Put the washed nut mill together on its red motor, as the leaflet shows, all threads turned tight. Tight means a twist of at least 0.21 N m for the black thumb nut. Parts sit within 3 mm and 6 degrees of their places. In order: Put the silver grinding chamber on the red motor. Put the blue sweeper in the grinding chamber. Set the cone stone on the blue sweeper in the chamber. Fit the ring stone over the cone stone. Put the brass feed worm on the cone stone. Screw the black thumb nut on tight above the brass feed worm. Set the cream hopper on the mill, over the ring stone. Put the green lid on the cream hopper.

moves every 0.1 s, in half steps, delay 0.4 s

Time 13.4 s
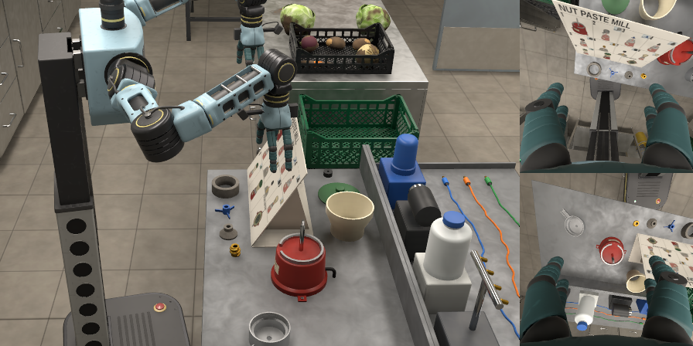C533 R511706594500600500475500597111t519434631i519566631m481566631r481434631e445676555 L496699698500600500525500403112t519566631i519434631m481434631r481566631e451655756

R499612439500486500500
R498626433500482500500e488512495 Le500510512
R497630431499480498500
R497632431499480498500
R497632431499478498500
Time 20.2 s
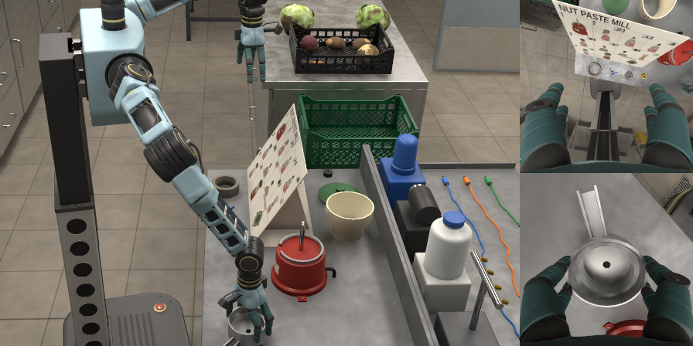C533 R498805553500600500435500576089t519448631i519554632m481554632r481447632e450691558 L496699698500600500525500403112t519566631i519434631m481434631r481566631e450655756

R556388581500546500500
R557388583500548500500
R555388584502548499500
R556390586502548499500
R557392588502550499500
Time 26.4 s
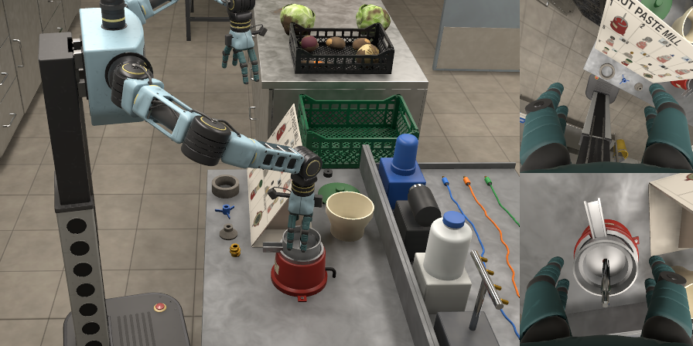C533 R531776609500600499516501599111t518434631i519565631m481566631r481435631e468688570 L487713724500600500555499416112t519566631i519434631m481434631r481566631e437662780

R406532594501448502500 L459562609503452501500
R417540598501448502500 L457564610502456499500
R423548601501448502500 L458562607500458500500
R427554604503448501500 L462554593501468502500
R428560607503448501500 L469544574503476501500
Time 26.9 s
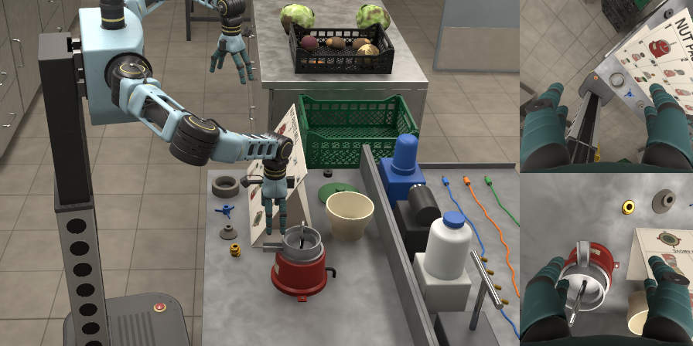C533 R512773621500600499487501599111t518435631i519565631m481565631r481435631e463686565 L480725745500600499579500439112t519566631i519434631m481434631r481566631e421668794

R429564609503448501500e574544615 L479528545503486501500
R430566611502450499500
R430566611500450500500
R431566612500452500500
R431566612502456499500
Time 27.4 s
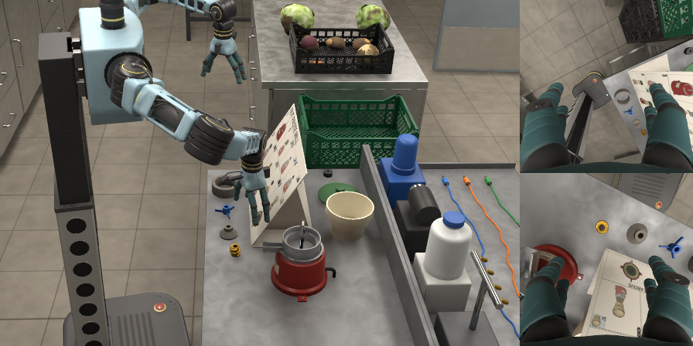C533 R497782642500600499454501589111t518435631i519565631m481565631r481435631e472691574 L473736766500600499592500461112t519566631i519434631m481434631r481566631e404675800

R432564610502462499500e524560644
R440556594502470499500e513552629
R452546574502476499500e506542611
R468530547
hold
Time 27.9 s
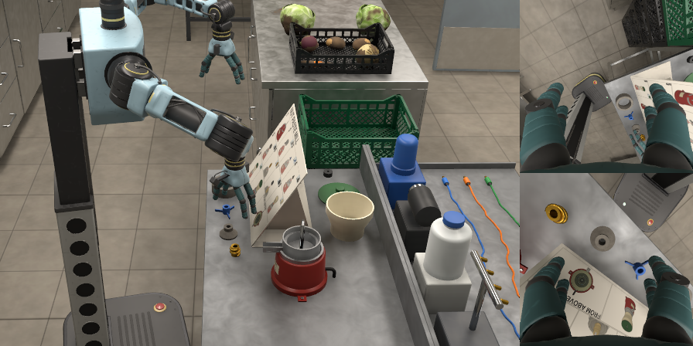C533 R485794664500600499428500569111t518435631i519565631m481565631r481435631e482700595 L472738769500600500593500464112t519566631i519434631m481434631r481566631e402676801

hold
hold
hold
hold
hold
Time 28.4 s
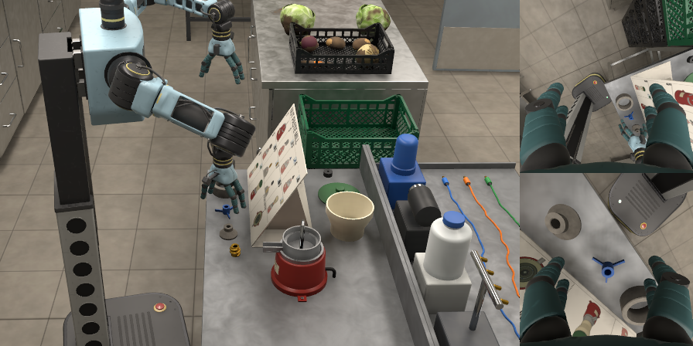C533 R476802679500600499418500557111t518435631i519565631m481565631r481435631e483707611 L472738769500600500593500464112t519566631i519434631m481434631r481566631e402676801

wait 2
R497522495t500503501i500494502m500495502r500505502
R497542495500498500500t500513504i500479505m500480505r500520505
R497554495t500506502i500491503m500492503r500508503
R497552495t500515502i500477503m500477503r500523503
R499536494t500494497i500509496m500508496r500492496
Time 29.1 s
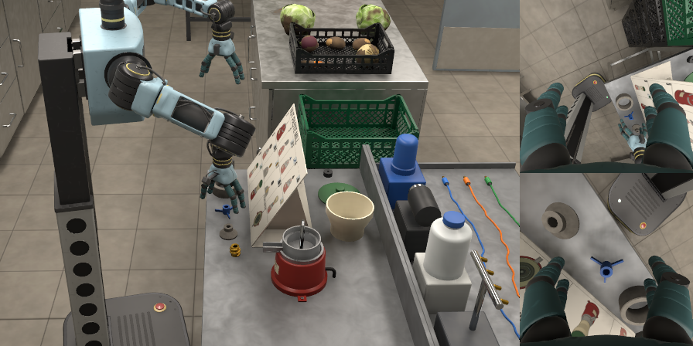C533 R476803679500600500418500557111t518435631i519565631m481565631r481435631e483707611 L472738769500600500593500464112t519566631i519434631m481434631r481566631e402676801

R497522495t500503500i500494500m500495500r500505500
Rt500490497i500515496m500514496r500486496
hold
Rr500490497
Rm500505498
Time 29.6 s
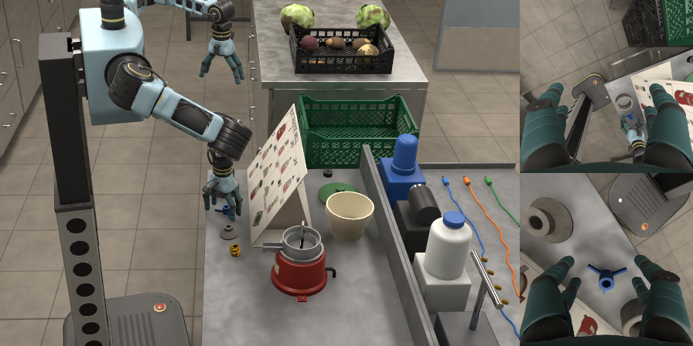C533 R476811679500600500417500556088t518445633i519550634m481550635r481450635e481712613 L472738769500600500593500464112t519566631i519434631m481434631r481566631e402676801

Rm500497499r500503499
Rm500486502r500514502
Rm500479504r500521504
Rm500480503r500520503
Rm500479501r500521501
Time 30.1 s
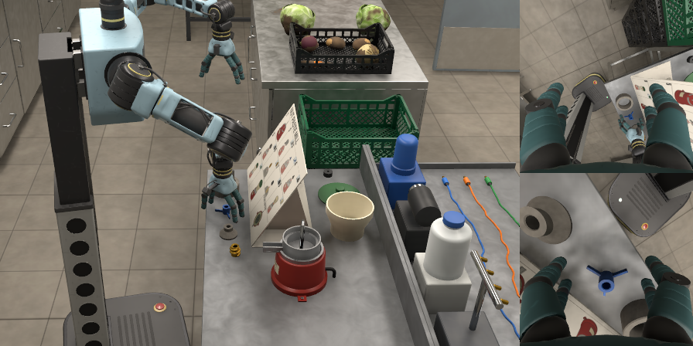C533 R476812679500600500417500556106t518438631i519561631m481561632r481439631e481712613 L472738769500600500593500464112t519566631i519434631m481434631r481566631e402676801

Rm500480499r500520499
Rm500480498r500520498
Rm500482498r500518498
Rm500484498r500515498
Rm500486498r500514498
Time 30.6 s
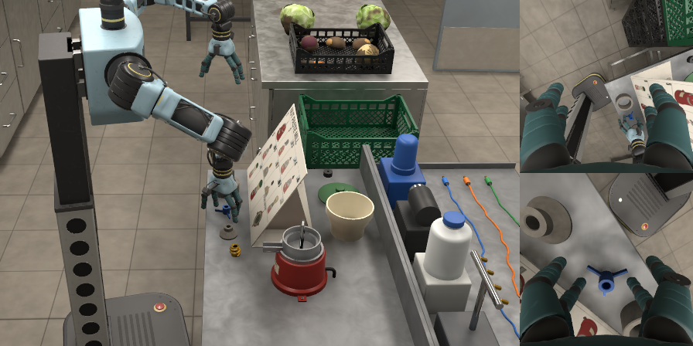C533 R476812679500600500417500556107t518438631i519561631m481536635r481463635e481712613 L472738769500600500593500464112t519566631i519434631m481434631r481566631e402676801

Rm500487497r500514497
Rm500485496r500515497
hold
Rm500484495
hold
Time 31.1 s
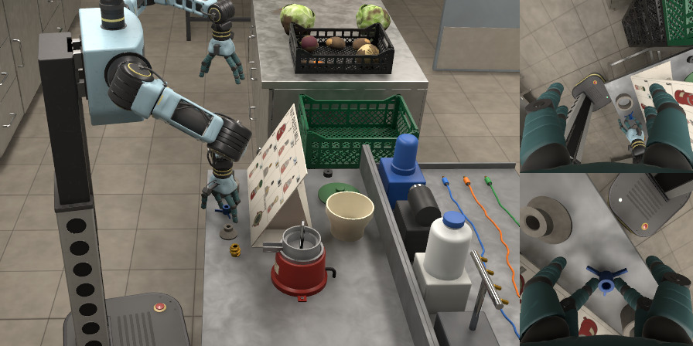C533 R476812679500600500417500556107t518438631i519561631m481517633r481482633e481712613 L472738769500600500593500464112t519566631i519434631m481434631r481566631e402676801

R498498496m500485495
R499480494
R503456489502502499500
R516432471502504499500
R531416449502506499500e517446461
R548412424500508500500
R558412409500510500500
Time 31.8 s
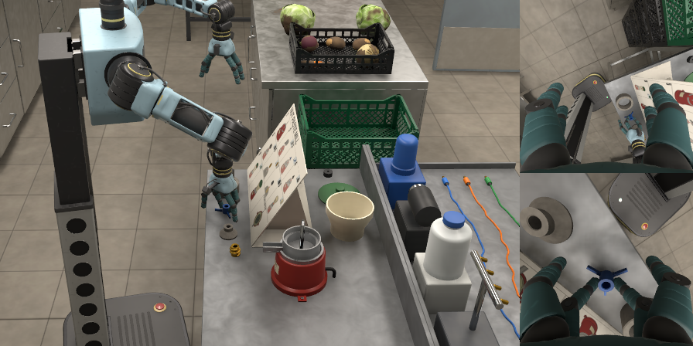C533 R476810679500600500417500556107t518438631i519561631m481517634r481482634e481712613 L472738769500600500593500464112t519566631i519434631m481434631r481566631e402676801

R564416399500510500500
R568418395498510501500
R568420395498510501500
R568420395498510501500e479444436
R568418395500512500500
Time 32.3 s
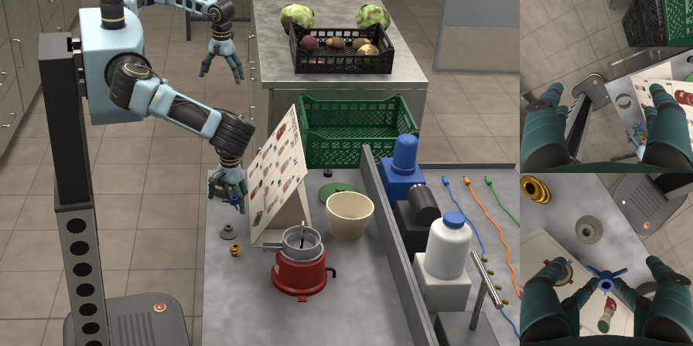C533 R484794668500600501420500560107t518438631i519562631m481517634r481482634e483701600 L472738769500600500593500464112t519566631i519434631m481434631r481566631e402676801

R570418394500512500500
R568420395500512500500
R570420394498512501500
R570424394498512501500
R573426392497512499500
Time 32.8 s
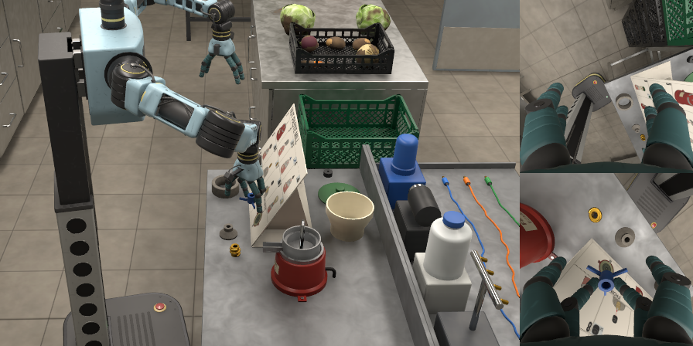C533 R497778649500600501425500566107t518438631i519562631m481517634r481482634e477690580 L472738769500600500593500464112t519566631i519434631m481434631r481566631e402676801

R575434391499510498500
R579444389500510500500
R582460387500510500500
R580476388500510500500e522490515
R572494402
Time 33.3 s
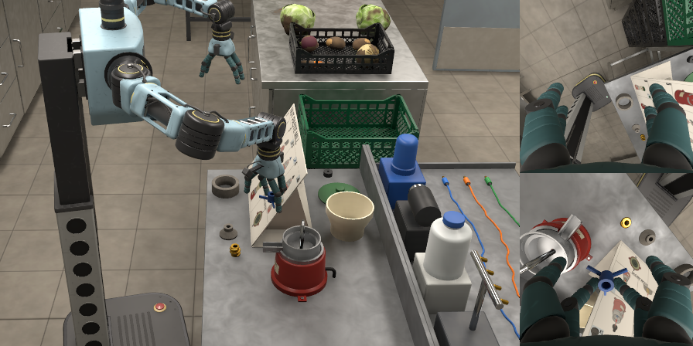C533 R511763629500600501430500571107t518438631i519562631m481517634r481482634e466683567 L472738769500600500593500464112t519566631i519434631m481434631r481566631e402676801

R556506419
R535510447497502499500
R516508471497502499500
hold
hold
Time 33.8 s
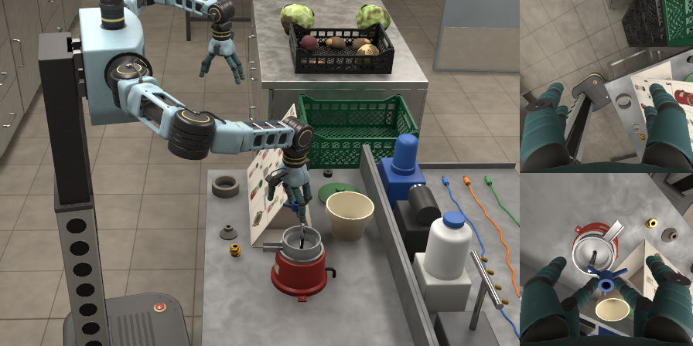C533 R526757609500600501434499575107t518438631i519562631m481517634r481482634e462681564 L472738769500600500593500464112t519566631i519434631m481434631r481566631e402676801

hold
hold
hold
R498502496
hold
hold
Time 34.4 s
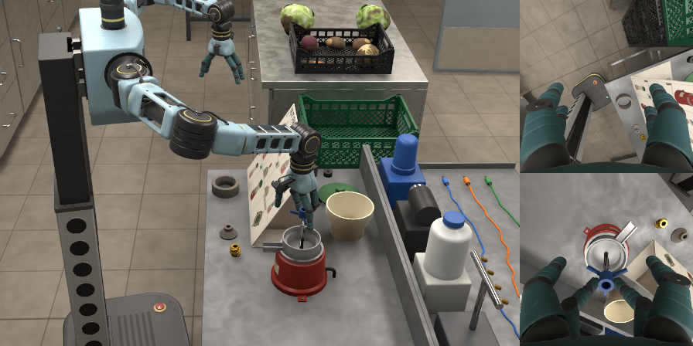C533 R530757605500600500435500576107t518438631i519562631m481517634r481482634e463681564 L472738769500600500593500464112t519566631i519434631m481434631r481566631e402676801

hold
hold
R498502496
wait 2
R499508498500502500500
R499514498500504500500
R499520498
R499528498
R498542496
R496560497
R498586496
R496608497
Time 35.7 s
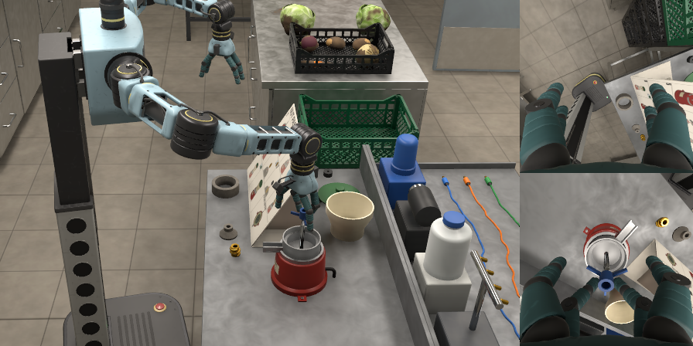C533 R530759605500600500436500577107t518438631i519562631m481517634r481482634e463681565 L472738769500600500593500464112t519566631i519434631m481434631r481566631e402676801

R496610497
R498598496
R498574496
R498554496
R499532498
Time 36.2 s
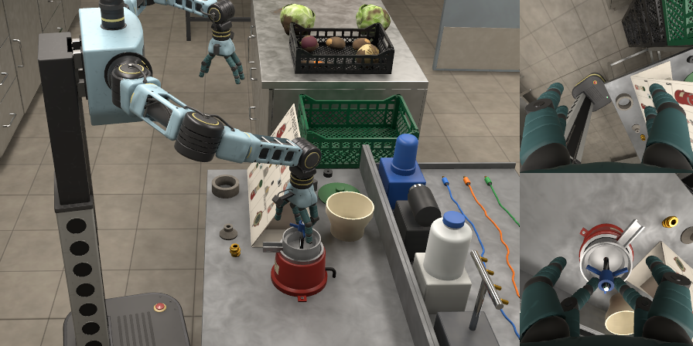C533 R530771605499600500437500577107t518438631i519562631m481517634r481483634e466685568 L472738769500600500593500464112t519566631i519434631m481434631r481566631e402676801

R498518496
hold
hold
hold
R499504498500502500500m500489497r500511497
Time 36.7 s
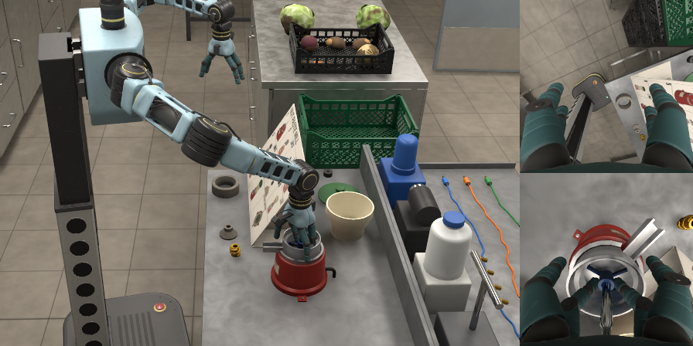C533 R530785605500600500436500577107t518438631i519562631m481517634r481482634e469690572 L472738769500600500593500464112t519566631i519434631m481434631r481566631e402676801

Rm500496499r500504499
Rt500499500i500501500m500501500r500499500
R498500496t500496500i500504500m500503500r500497500
R495478496500498500500t500495500i500504500m500505499r500495499
R489454492500494500500t500497500m500526496r500474496
R469432485500486500500m500535496r500466496
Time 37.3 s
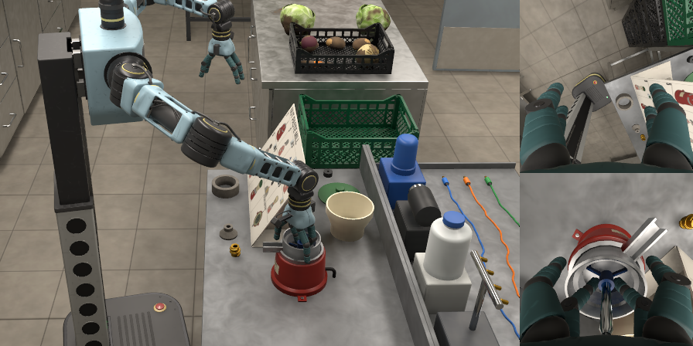C533 R530786605500600500437500578107t518438631i519562631m481517634r481482634e469690572 L472738769500600500593500464112t519566631i519434631m481434631r481566631e402676801

R446426479500480500500m500540497r500461496
R418436492500474500500m500527498r500473498
R397456511501470502500m500522498r500485499
R387480543501466502500t500501500m500507499r500495500e480488484
R385500569501466502500t500504500i500497500r500499500e503492501
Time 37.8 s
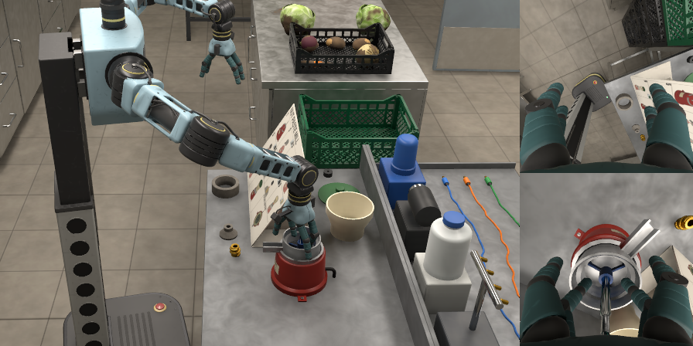C533 R528779604501600500434501575111t518434631i519566631m481539632r481458632e465687567 L472738769500600500593500464112t519566631i519434631m481434631r481566631e402676801

R389522590501464502500i500496500m500499500e529502520
R397540599501464502500
R406558603501466502500
R413572604501466502500
R421582602501468502500
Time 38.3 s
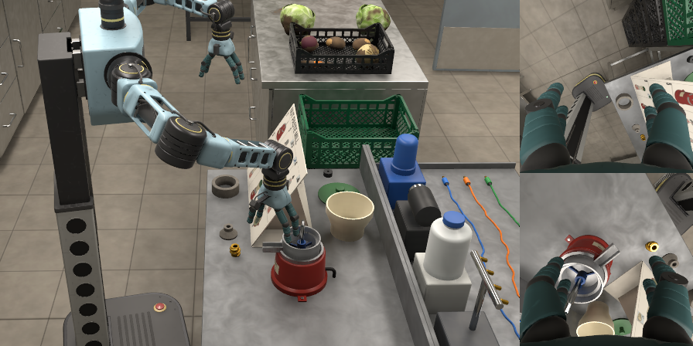C533 R511772609501600500422501562111t518435631i519565631m481563631r481438631e456684560 L472738769500600500593500464112t519566631i519434631m481434631r481566631e402676801

R426588602501470502500
R429590600503474501500
R433590598503476501500
R441580584502480499500e564560609
R452564567502486499500e549552599
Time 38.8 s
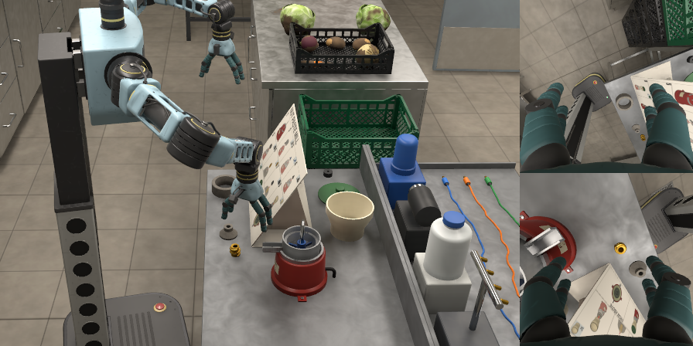C533 R493784631500600499409501541107t518438631i519562631m481562631r481438631e467690569 L472738769500600500593500464112t519566631i519434631m481434631r481566631e402676801

R468542542
R482522521502496499500
R491510505
hold
hold
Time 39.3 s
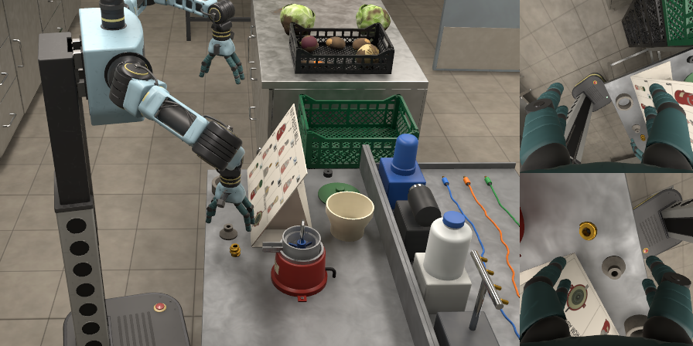C533 R483798647500600499404500529107t518438631i519562631m481562631r481438631e476699582 L472738769500600500593500464112t519566631i519434631m481434631r481566631e402676801

hold
hold
hold
hold
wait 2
R499502494
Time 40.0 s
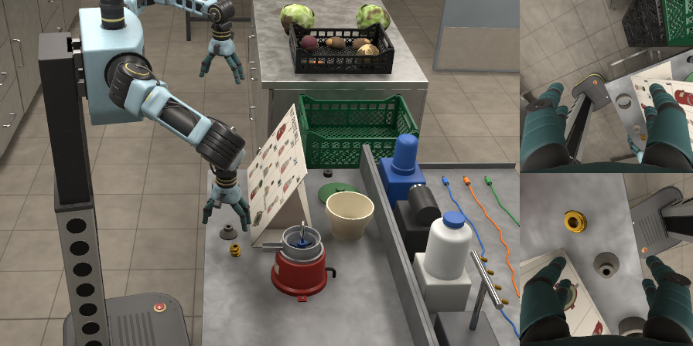C533 R481801651500600500404500527107t518438631i519562631m481562631r481438631e477701585 L472738769500600500593500464112t519566631i519434631m481434631r481566631e402676801

hold
hold
R500502496
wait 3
R497514495
R495526496
R495538496
R498544496
R498542496500498500500
R498536496
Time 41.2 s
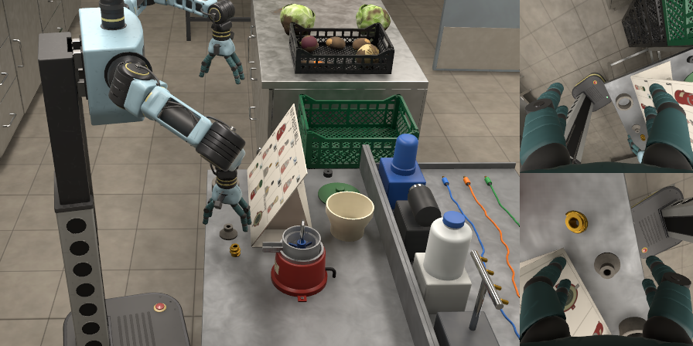C533 R481802650500600500404500527107t518438631i519562631m481562631r481438631e477701585 L472738769500600500593500464112t519566631i519434631m481434631r481566631e402676801

R497524495
R497514495500500500500
hold
hold
hold
